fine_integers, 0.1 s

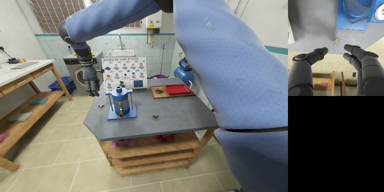R 753 192 146, 1 1 -100, -100 7 0, 47, tips 0 -36 177, 15 34 178, -15 34 178. Base. Head -12 36. Camera 142 -18 507, 79 -16 -58, -20 -98 0
75292,19185,14650,-21327,22947,22,4730,0,-3577,17675,1517,3374,17819,-1517,3433,17847,0,0,0,-2009,6200

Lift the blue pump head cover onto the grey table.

74321,17253,19154,-21366,22990,17,4718,0,-3591,17672,1517,3386,17813,-1517,3462,17840,-1,-1,-1,-1992,6196
